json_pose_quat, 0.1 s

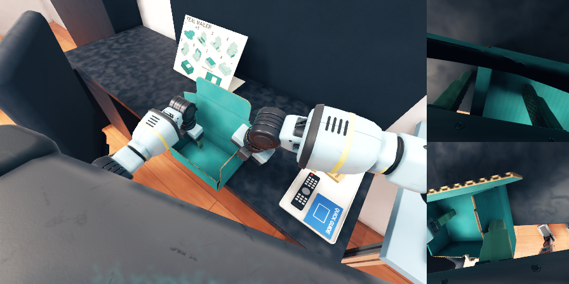R 473 55 887, 22 23 -95, -30 -91 -29, 0. L 558 281 756, 14 -4 -99, -33 -95 -1, 76. Base. Head 21 53. Camera 134 26 1385, 56 22 -80, 36 -93 0
{"right": {"position": [0.473, 0.055, 0.887], "rotation": [0.132, -0.973, 0.165, -0.093], "gripper": 0.000}, "left": {"position": [0.558, 0.281, 0.756], "rotation": [0.008, 0.984, -0.165, 0.072], "gripper": 0.076}, "base": [0.000, 0.000, 0.000], "head": [0.366, 0.924]}

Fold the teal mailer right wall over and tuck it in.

{"right": {"position": [0.475, 0.058, 0.884], "rotation": [0.135, -0.973, 0.165, -0.094], "gripper": 0.015}, "left": {"position": [0.557, 0.281, 0.740], "rotation": [-0.008, 0.984, -0.161, 0.073]}}
